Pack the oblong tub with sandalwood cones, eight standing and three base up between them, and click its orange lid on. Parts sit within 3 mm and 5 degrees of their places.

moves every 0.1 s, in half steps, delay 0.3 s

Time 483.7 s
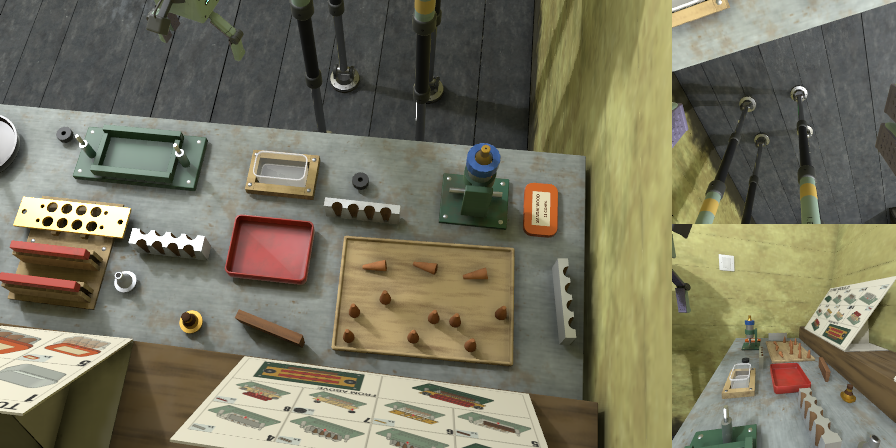C566 R428728433501600498410502544120e405702515

hold
R512500484497496499500
R533500460493490499500
R552502433489482501500e489488442
R564502417487474500500e489486429
R572500411481468499500e488492420
R573500408478464498500e487502421
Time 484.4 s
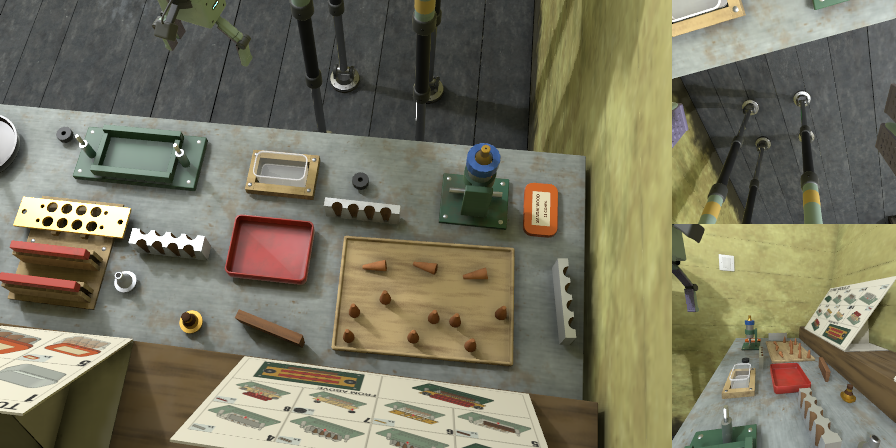C566 R432728428501600495408503539120e404702512

R575502407477462499500e490506419
R573502408476462502500e491514416
R573502408474462503500e489532399
R571502409475464504500e495532398
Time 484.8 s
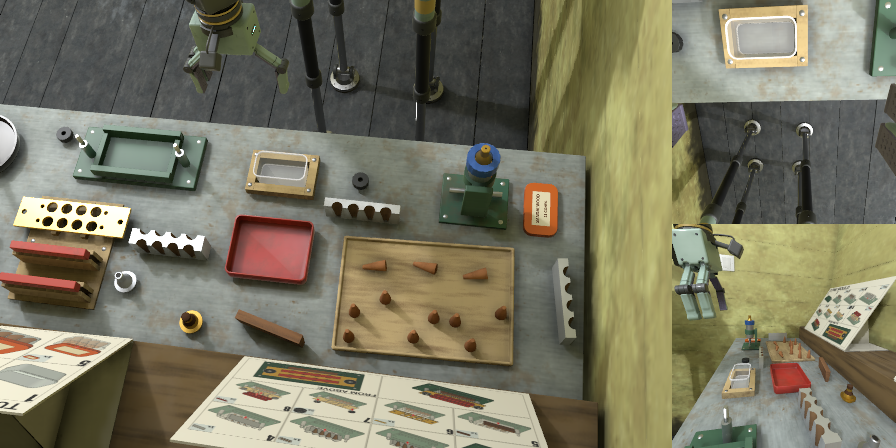C566 R447728410504598483402507516120e402700496

R573504408475466504500e506520406
R569502413478470505500e511524407
R561500424481476503500e512532409
R549502435488484502500e515520428
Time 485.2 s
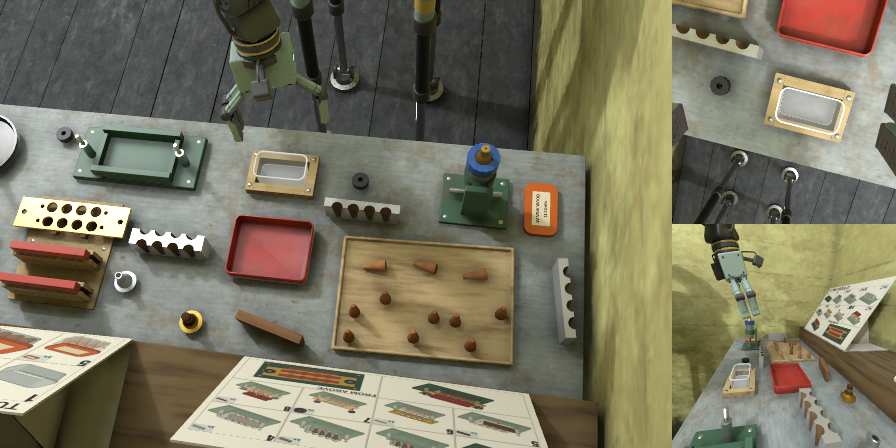C566 R462729391508595469401505488120e401704475

R532502458492490502500
R513500482496496500500
R502500495
hold
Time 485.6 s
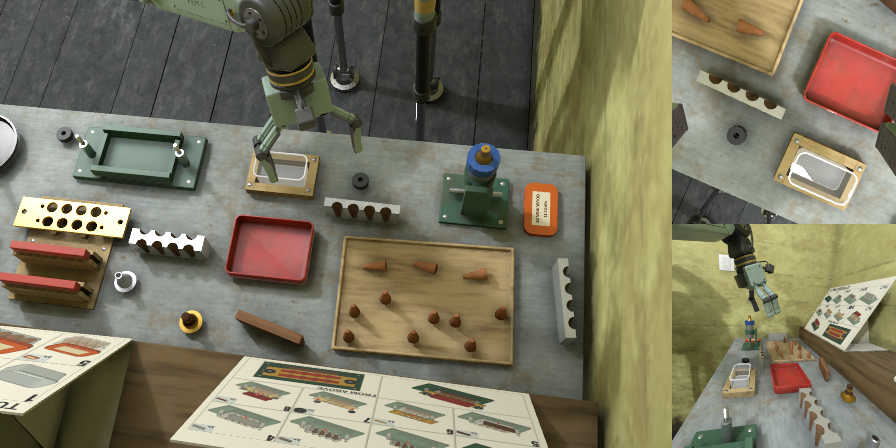C566 R474729376511591461404500473120e404708458

R500500500500500500460
R514506488500500500460
R535518467500500500460
R555530447500498500460e530492443
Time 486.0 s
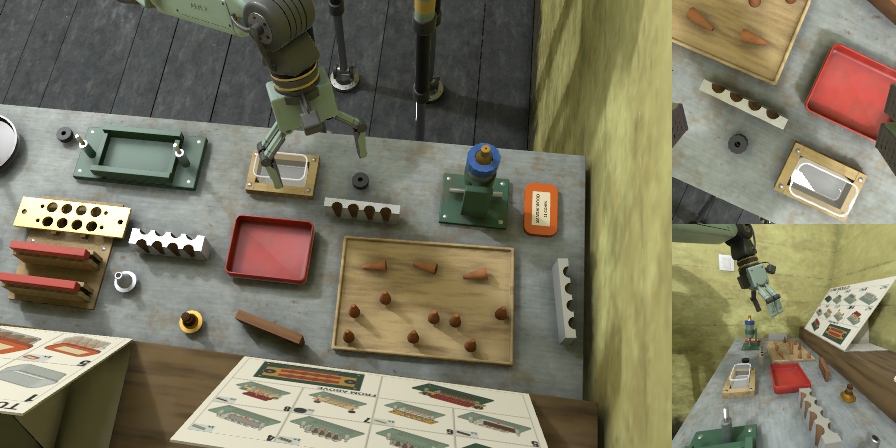C566 R475729375512591460404500472120e405708455

R565536435498498501460e539492433
R570538432498498501460e545496428
R572538431499500498460e549502428
R574536430499498498460e554504427
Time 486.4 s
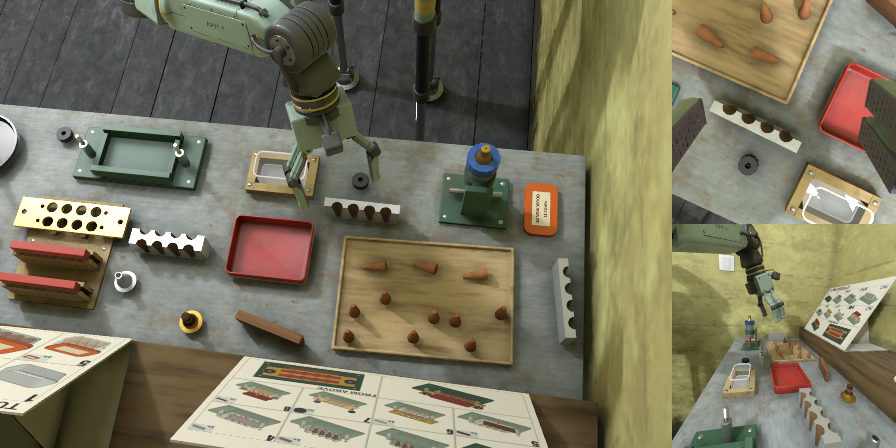C566 R483734367512591460404500471097e409707448

R573538429497498499460e558506430
R572538431497498499460
R574540430498498501460
R573538429498498501466
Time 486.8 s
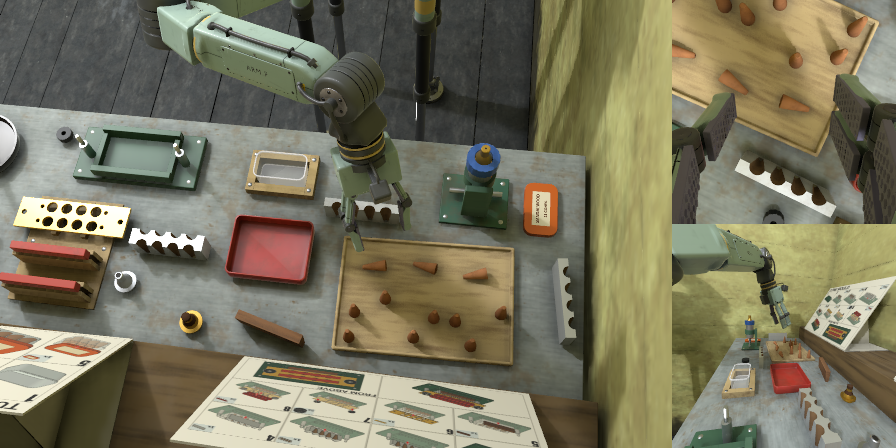C566 R498742353513591461405500470060e420707433

R573538429e572518440
R572538431e573518446
R567536434e573516454
R562532442497498499500
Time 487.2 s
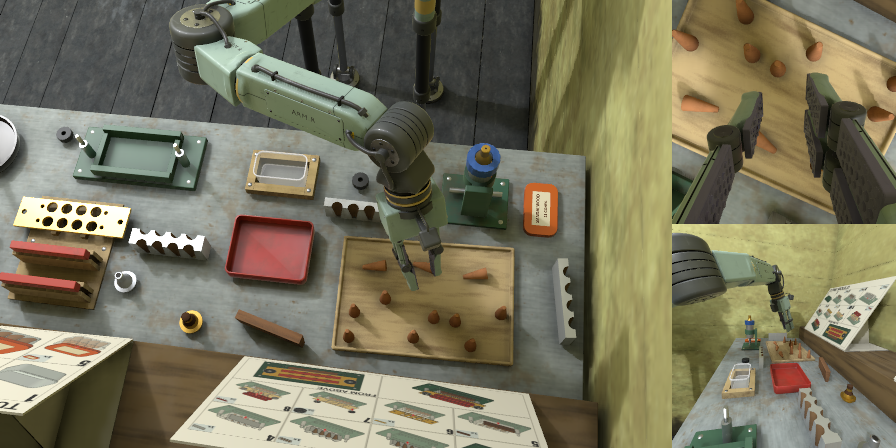C566 R513750339513591461405500469024e433710419

R548526454
R531516469
hold
R501500497
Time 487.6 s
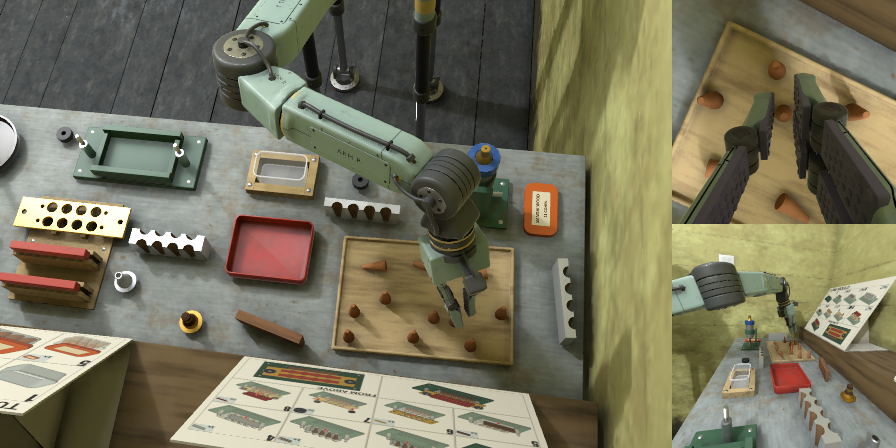C566 R527757326513591460405500468013e449714409

hold
R500500500500500500504
R501508493
R500520484
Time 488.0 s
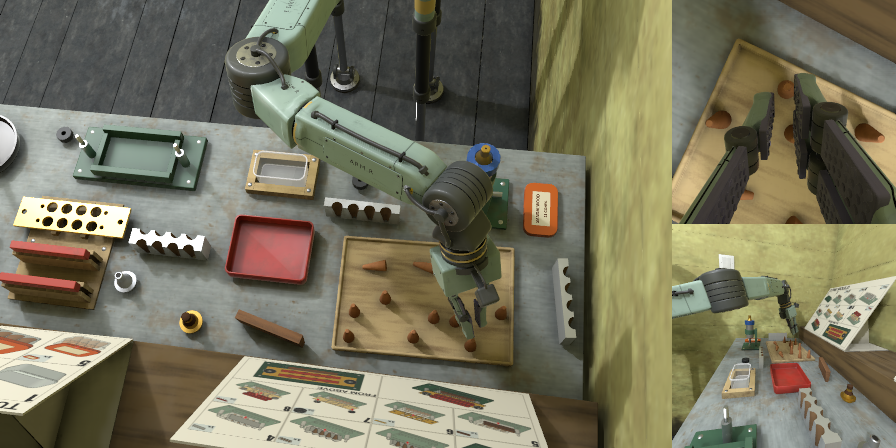C566 R530758324513591460405500468013e454716406

R501532481
R502534483
R503530485
R502526487e505508497
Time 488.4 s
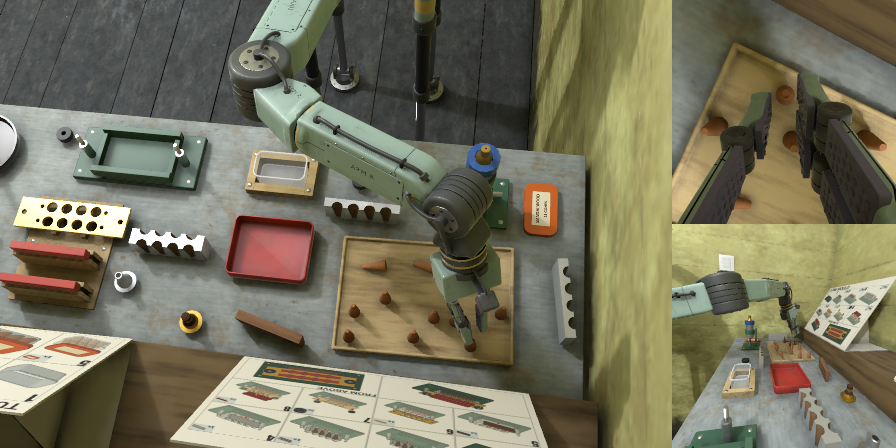C566 R530761321513591460405500468017e455717406

R502518492
hold
hold
R500500500499500498490
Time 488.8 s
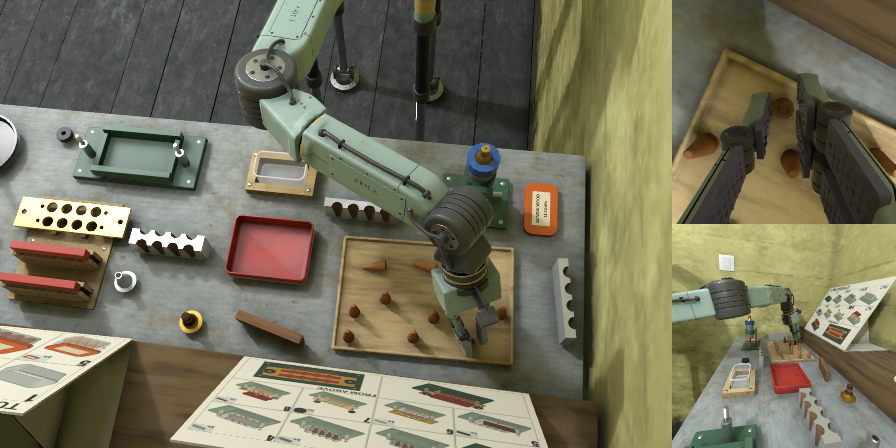C566 R530767319513591460405500468017e456720404

hold
hold
hold
hold
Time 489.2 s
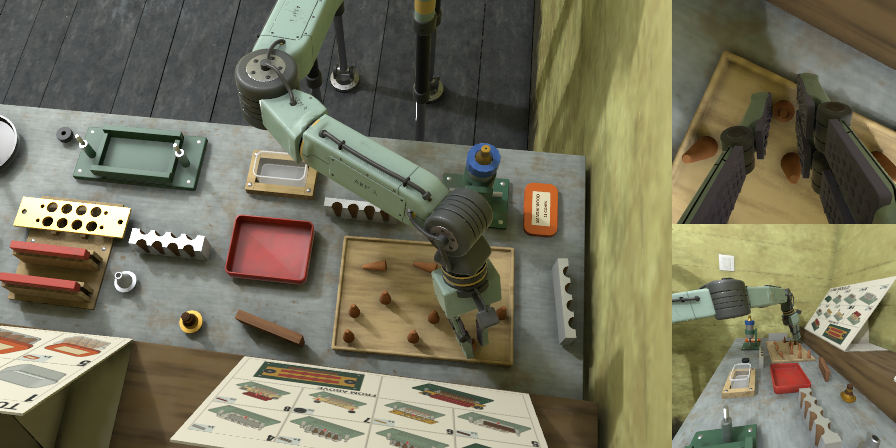C566 R531767318514590460405500468015e456720404

R499478503
R497448504
R483428518
R463432541e456458528
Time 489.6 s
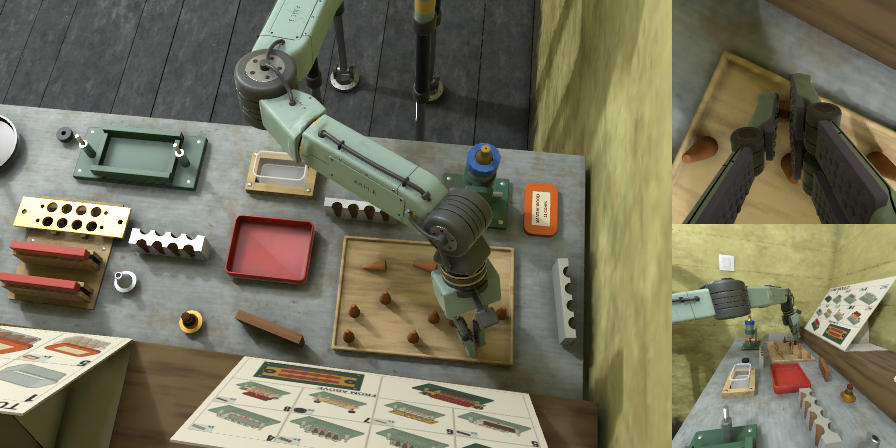C566 R531767318514590460405500468007e456721404

R443452563
R434482575
R429500579503498501500
R426504581e412494559
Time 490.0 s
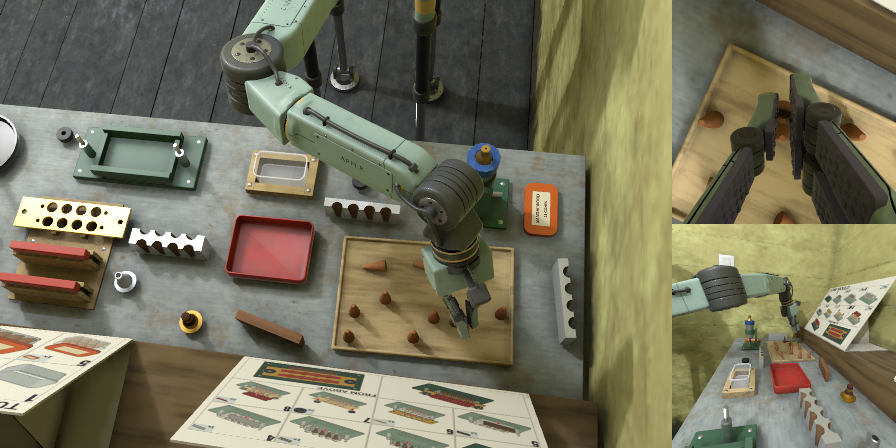C566 R525754324514590459405500468007e452715407

R426504581e414496565
R427504583e417500570
R428506580503498501500e423506572
R427506583e426510577
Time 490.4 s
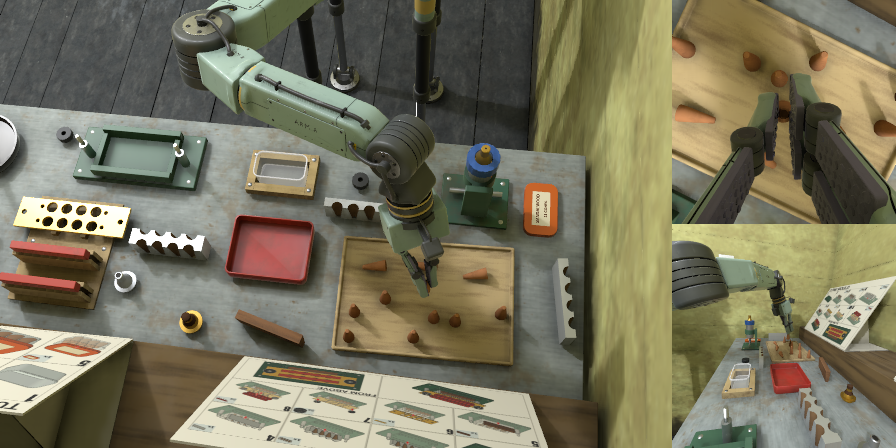C566 R511753340514590459405500467007e434712418

R429504582502498499500e430512581
R429506582502498499500e436512587
R426504581503498501500
R426504581503498501500
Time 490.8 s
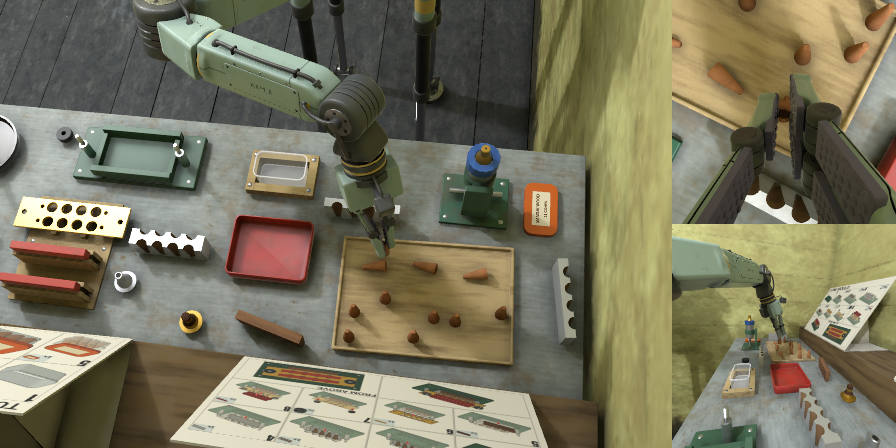C566 R496753357514590459406500467007e417713433

R428504580e451524597
R427506583e454530604
R427504583503498501500e460530611
R431504578e469534606
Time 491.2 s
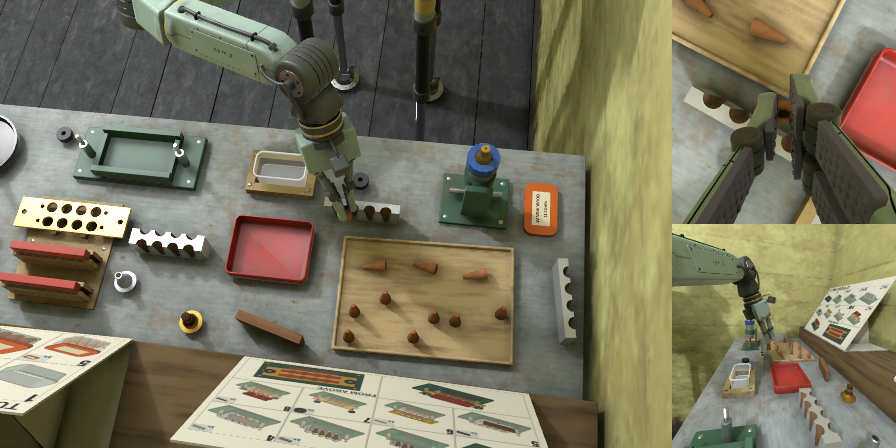C566 R481754373514590460406500465007e404716451

R439504567e478532594
R451504556e486528578
R469502535e493516549
R486502517
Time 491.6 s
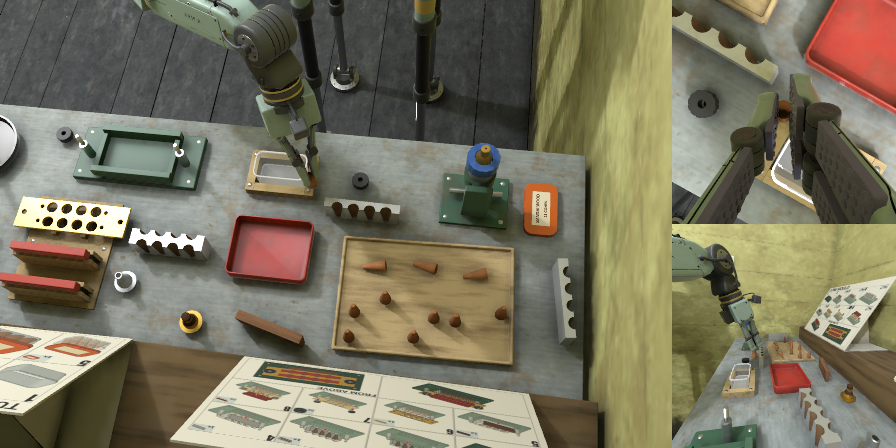C566 R466755390515590460406499465007e396723473

R497502504500498500500
hold
R500500500500500500500
hold
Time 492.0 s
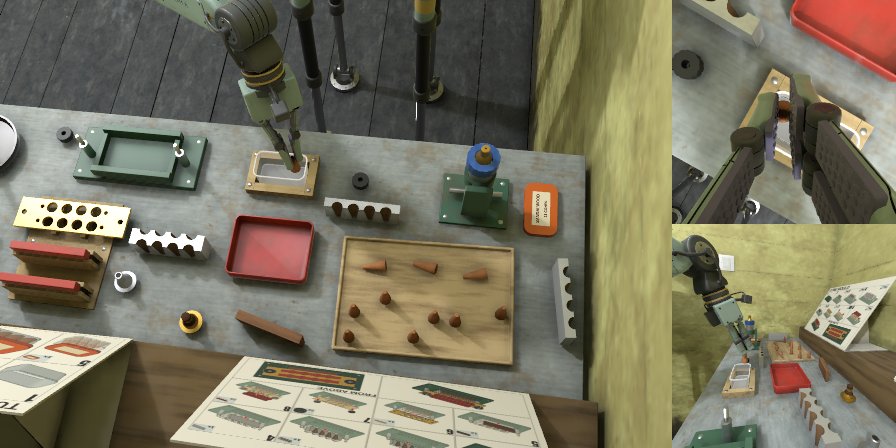C566 R460755396515591460407500464007e394727485

R500510500
R499528498
R499540498
R499544498
